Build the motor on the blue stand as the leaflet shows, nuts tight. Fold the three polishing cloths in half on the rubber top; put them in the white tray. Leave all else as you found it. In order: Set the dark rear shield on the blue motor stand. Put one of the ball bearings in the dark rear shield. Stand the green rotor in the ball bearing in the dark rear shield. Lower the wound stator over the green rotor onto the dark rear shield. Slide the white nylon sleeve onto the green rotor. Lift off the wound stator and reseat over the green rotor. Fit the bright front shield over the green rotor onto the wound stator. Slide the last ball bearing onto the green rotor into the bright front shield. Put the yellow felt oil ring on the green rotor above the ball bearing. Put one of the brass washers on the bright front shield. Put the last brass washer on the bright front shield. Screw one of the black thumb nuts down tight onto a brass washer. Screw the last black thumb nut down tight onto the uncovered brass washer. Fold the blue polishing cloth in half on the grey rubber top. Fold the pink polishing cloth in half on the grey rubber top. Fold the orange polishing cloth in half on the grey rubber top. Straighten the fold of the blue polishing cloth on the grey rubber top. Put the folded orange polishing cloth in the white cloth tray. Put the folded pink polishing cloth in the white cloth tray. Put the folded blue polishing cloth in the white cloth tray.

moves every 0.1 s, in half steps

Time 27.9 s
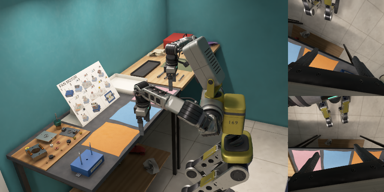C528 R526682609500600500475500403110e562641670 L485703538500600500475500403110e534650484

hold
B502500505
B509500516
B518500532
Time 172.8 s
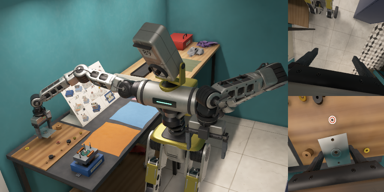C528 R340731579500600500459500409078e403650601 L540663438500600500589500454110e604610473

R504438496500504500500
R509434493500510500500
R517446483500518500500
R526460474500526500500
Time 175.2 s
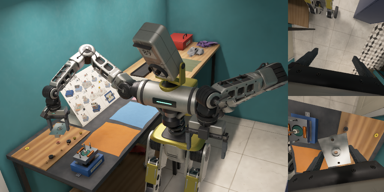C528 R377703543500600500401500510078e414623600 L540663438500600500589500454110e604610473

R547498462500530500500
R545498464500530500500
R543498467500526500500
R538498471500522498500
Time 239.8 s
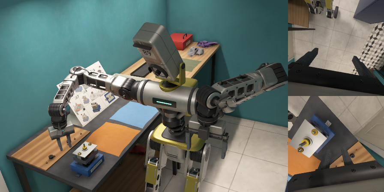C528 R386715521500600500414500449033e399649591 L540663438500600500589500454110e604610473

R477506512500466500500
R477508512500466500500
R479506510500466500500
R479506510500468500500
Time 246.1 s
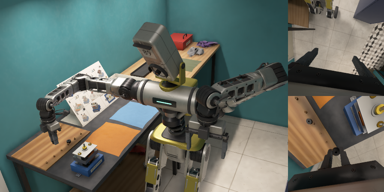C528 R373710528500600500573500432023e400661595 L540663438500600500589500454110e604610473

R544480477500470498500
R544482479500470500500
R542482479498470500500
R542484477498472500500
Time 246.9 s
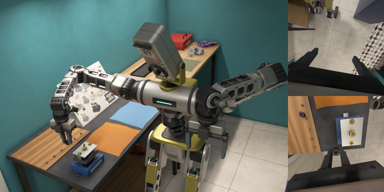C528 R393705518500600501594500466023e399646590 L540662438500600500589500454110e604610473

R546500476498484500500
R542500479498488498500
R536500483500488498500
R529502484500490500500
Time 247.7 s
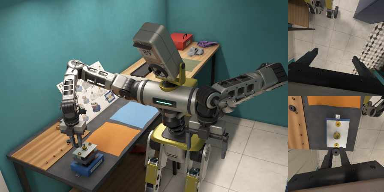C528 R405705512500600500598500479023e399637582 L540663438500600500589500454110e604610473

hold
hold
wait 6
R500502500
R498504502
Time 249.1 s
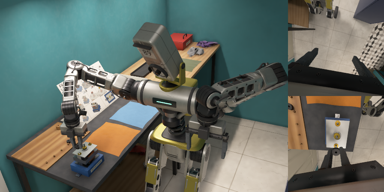C528 R405707511500600500598500480023e399637582 L540663438500600500589500454110e604610473

R500516500
R500514500
R500512500
R500510500
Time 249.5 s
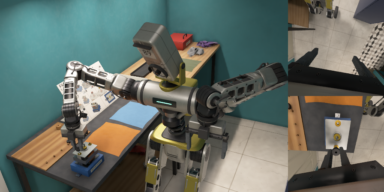C528 R405710511500600500598500480023e399638581 L540663438500600500589500454110e604610473

R500506500
R500504500
hold
hold
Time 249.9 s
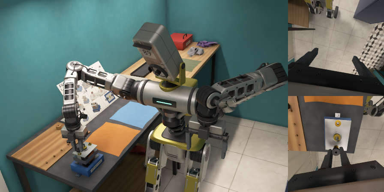C528 R405712511500600500598500480023e399638581 L540663438500600500589500454110e604610473

hold
R500502500
R500506500
hold
R500504500
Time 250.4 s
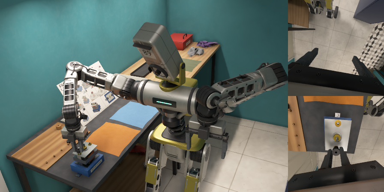C528 R405713511500600500598500480023e398638581 L540663438500600500589500454110e604610473

hold
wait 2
R500502500
hold
R500502500
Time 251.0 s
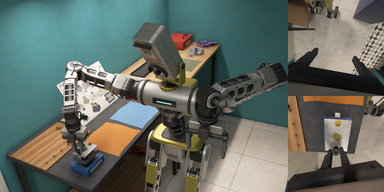C528 R405713511500600500598500480023e398638581 L540663438500600500589500454110e604610473

R500502500
hold
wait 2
R500502500
R500504500
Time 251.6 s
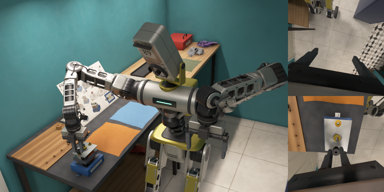C528 R405713511500600500598500480023e398638580 L540663438500600500589500454110e604610473

hold
hold
R500502500
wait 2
R500502500500522500500
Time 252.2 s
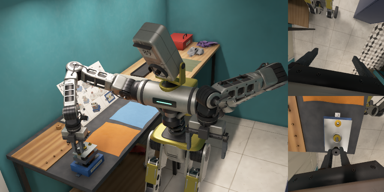C528 R406714511500600500598500478023e398638580 L540663438500600500589500454110e604610473

R500502500500548500500
R500502500500574500500
R498502500500594500500
R498502500500604500500e502494496
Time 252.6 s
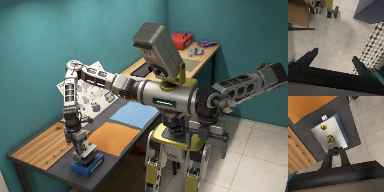C528 R406714511500600500575500434023e399637580 L540663438500600500589500454110e604610473

R498502500500608500500
R498502500500608500500
R498502500500608500500
R498502500500608500500
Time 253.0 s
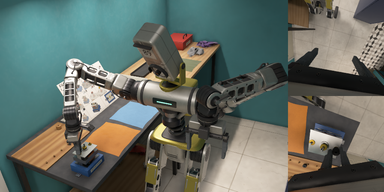C528 R406714511500600500494500400023e400634579 L540663438500600500589500454110e604610473

R498502500500606500500
R498502500500606500500e502492496
R498502500500606500500
R498502500500606500500
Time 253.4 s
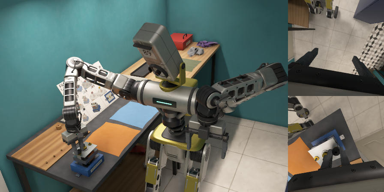C528 R406714511500600500424500435023e400631578 L540662438500600500589500454110e604610473

R498502500500608500500
R498502502500608500500
R498502502500606502500
R498502502500606502500
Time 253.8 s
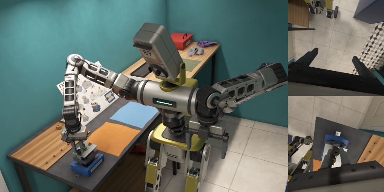C528 R405714511500600500400500509023e402627576 L540663438500600500589500454110e604610473

R500502502500606500500
R500502502500606500500
R500502502500606500500
R500504502502606500500
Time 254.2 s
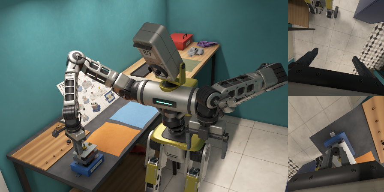C528 R405714511500600500437500578023e405622574 L540663438500600500589500454110e604610473

R500504500502608500500
R500504500500608500500
R500504500500606500500e516476479
R500504500502606500500e507490489
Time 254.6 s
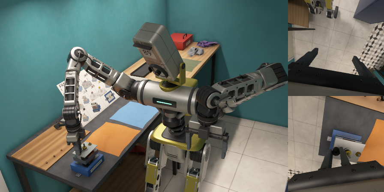C528 R405714511500600500513500599023e408616569 L540663438500600500589500454110e604610473

R500504500500606500500e498504500
R500504500500606500500e500498496
R500504500500602500500e500498496
R500504500500584500500
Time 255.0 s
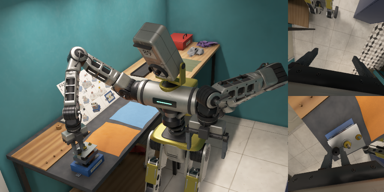C528 R405714511500600500573500568023e409615569 L540662438500600500589500454110e604610473

R500504500500560500500
R500504500500532500500
R500504500500512500500
hold
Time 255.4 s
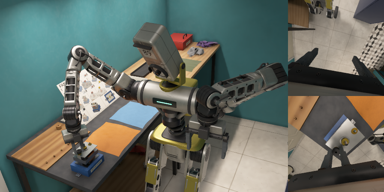C528 R405714511500600500590500544023e410613567 L540663438500600500589500454110e604610473

hold
R500504500500498498510
R500504500500498498506
hold
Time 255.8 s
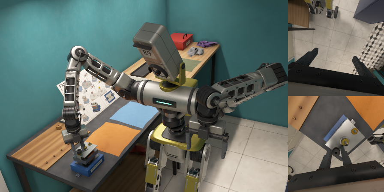C528 R405715512500600500590500544029e410614567 L540663438500600500589500454110e604610473

R500500498
hold
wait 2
R500500500500478500500
R500500500500454500500e487518515
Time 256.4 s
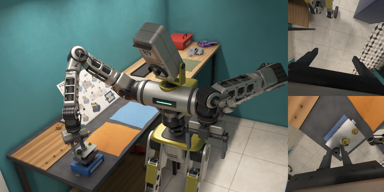C528 R405714511500600500587500550029e409614568 L540662438500600500589500454110e604610473

R500500500500428500500
R500500500500408500500
R500500500500400500500
R500500500500400500500
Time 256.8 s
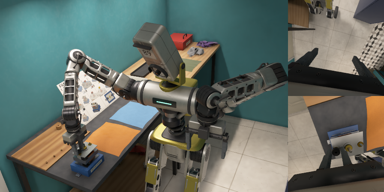C528 R405714511500600500540500592029e406620572 L540662438500600500589500454110e604610473

R500500500500400500500
R500500500500398500500
R500500500500398500500
R500500500498398500500
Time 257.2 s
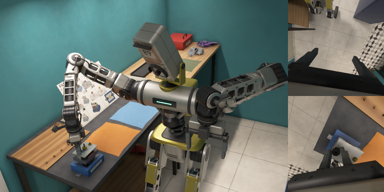C528 R405714511500600500465500594029e403625575 L540663438500600500589500454110e604610473

R500500500500398500500
R500500500500398500500
R500500500500398500500
R500500500500398500500
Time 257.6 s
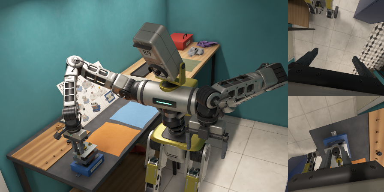C528 R405714511500600500414500552029e401630577 L540663438500600500589500454110e604610473

R500500500500398500500
R500500500500398500500
R500500500500400500500
R500500500500400500500
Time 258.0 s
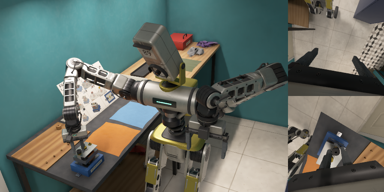C528 R405714511500600500405500469029e400633578 L540663438500600500589500454110e604610473

R500500500500398500500
R500500500500398500500
R500500500500398500500
R500500500500398500500e496516506
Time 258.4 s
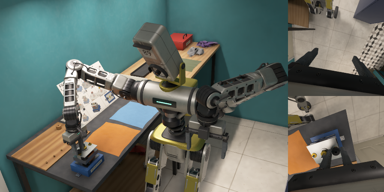C528 R405714511500600500454500411029e399635579 L540663438500600500589500454110e604610473

R500500500500398500500
R500500500500398500500
R500500500500398500500
R500500500502398500500
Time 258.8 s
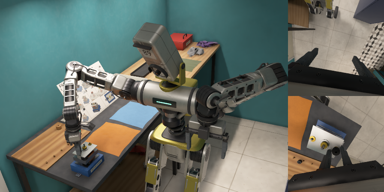C528 R405714511500600500528500404029e398638580 L540663438500600500589500454110e604610473

R500500500502398500500
R500500500500398500500
R500500500500400500500e496516506
R500500500500402500500
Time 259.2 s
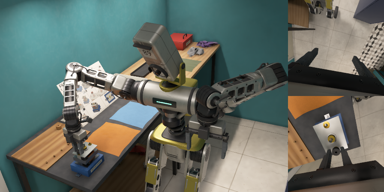C528 R405714511500600500587500450029e398640580 L540662438500600500589500454110e604610473

R500500500500420500500
R500500498500442500500
R500500500500468500500
hold
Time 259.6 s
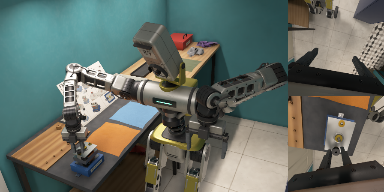C528 R405714511500600500600500494029e398641581 L540663438500600500589500454110e604610473

hold
hold
R500500500500500500492
hold
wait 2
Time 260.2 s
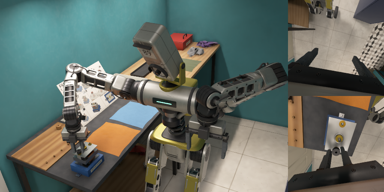C528 R406714511500600500600500494024e398641581 L540663438500600500589500454110e604610473

R498500500500500500492
hold
R500500500500512500500
R500500500500532500500
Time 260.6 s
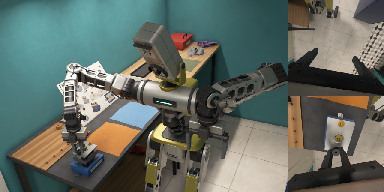C528 R406714511500600500599500487024e398641581 L540663438500600500589500454110e604610473

R500500500500558500500
R500500500500582500500
R498500500500596500500
R498500500500602500500
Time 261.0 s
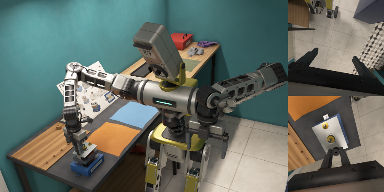C528 R406714511500600500573500432024e398639580 L540663438500600500589500454110e604610473

R498500500500602500500e502494498
R498500500500602500500
R498500500500602500500
R498500500500602500500e500496498
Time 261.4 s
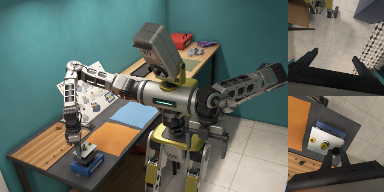C528 R406714511500600500505500400024e399637580 L540662438500600500589500454110e604610473

R498500500500602500500
R498500500500602500500
R498500500500602500500
R498500500500602500500
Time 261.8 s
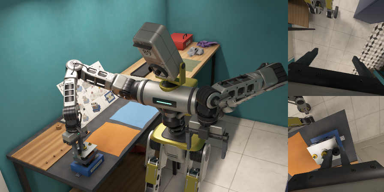C528 R406714511500600500434500425024e399636579 L540663438500600500589500454110e604610473

R498500500500602500500
R498500500500602500500
R498500500500602500500e504490498
R498500502500602500500
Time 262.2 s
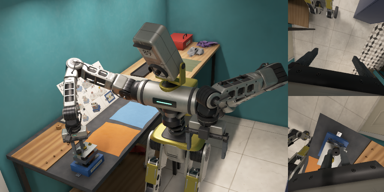C528 R406714511500600500400500492024e400633578 L540663438500600500589500454110e604610473

R500500502500602500500
R500500502500602500500
R500500500500602500500
R500500500502602500500
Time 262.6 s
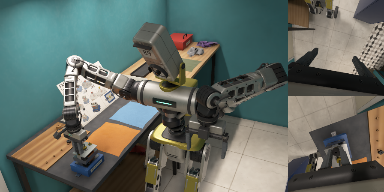C528 R405714511500600500422500563024e401629577 L540662438500600500589500454110e604610473

R500500500500602500500e507482493
R500500500500602500500
R500500500500602500500
R500500500500602500500
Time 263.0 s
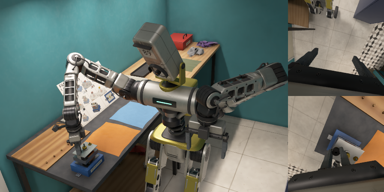C528 R405714511500600500488500599024e403625575 L540662438500600500589500454110e604610473

R500500500500602500500
R500500500500602500500
R500500500500602500500
R500500500500602500500e513478485
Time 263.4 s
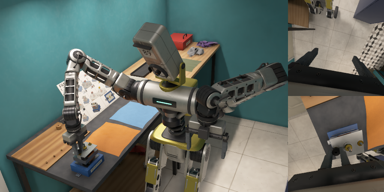C528 R405714511500600500561500580024e406619571 L540663438500600500589500454110e604610473

R500500500500590500500
R500500500500570500500
R500500500500544500500
R500500500500520500500
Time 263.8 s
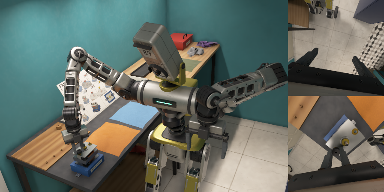C528 R405714511500600500589500545024e409615568 L540663438500600500589500454110e604610473

hold
hold
R500500500500498500510
R500500500500498500506
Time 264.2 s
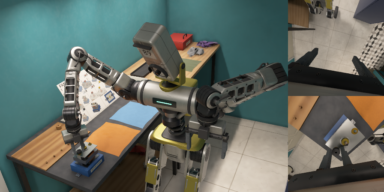C528 R405714511500600500589500545034e409615568 L540663438500600500589500454110e604610473

hold
hold
R500500500500498500500
R500500500500480500500
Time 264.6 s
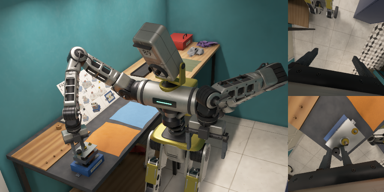C528 R405714511500600500588500547030e409615568 L540663438500600500589500454110e604610473

R500500500500456500500
R500500500500428500500
R500500500500408500500
R500500500500400500500
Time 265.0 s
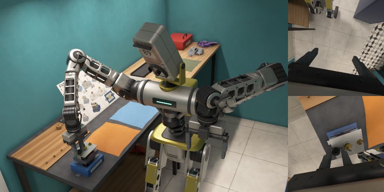C528 R405714511500600500548500587030e406619571 L540663438500600500589500454110e604610473

R500502500500400500500
R500502500500398500500
R500500500500398500500
R500500500500398500500
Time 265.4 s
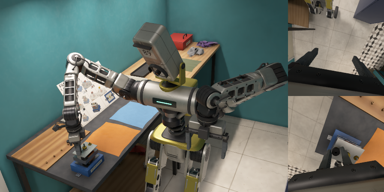C528 R405714511500600500474500597030e403625575 L540663438500600500589500454110e604610473

R500500500500398500500
R498500500500398500500
R500500500500400500500
R500500500500400500500
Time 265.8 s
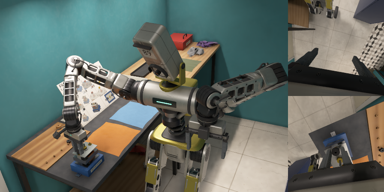C528 R405714511500600500415500552030e401629577 L540663438500600500589500454110e604610473

R500500500500398500500
R500500500500398500500
R500500500500398500500
R500500500500398500500
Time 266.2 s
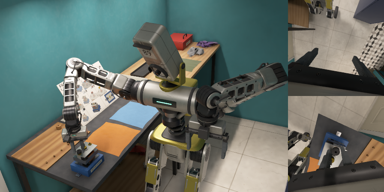C528 R405714511500600500403500478030e400633578 L540663438500600500589500454110e604610473

R500500498500398500500e494520505
R500500500500398500500
R500500500500398500500
R500500500500398500500
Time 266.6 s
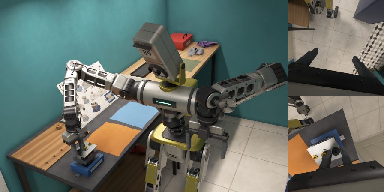C528 R405714511500600500446500416030e399636579 L540662438500600500589500454110e604610473

R500500500500398500500
R500500500500398500500
R500500500500398500500
R500500500500400500500
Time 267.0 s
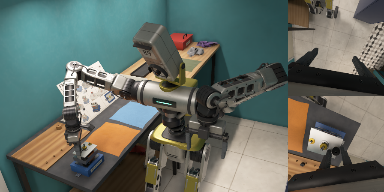C528 R405714511500600500519500402030e399638580 L540663438500600500589500454110e604610473

R500500500500400500500
R500500500500398500500
R500500500500398500500e496514502
R500500500500398500500
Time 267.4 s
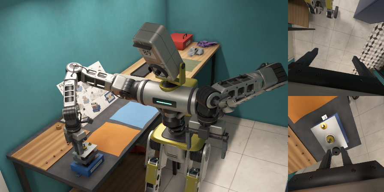C528 R405714511500600500576500435030e398640581 L540662438500600500589500454110e604610473

R500500500500402500500
R500500500500420500500
R500500500500442500500
R500500500500468502500
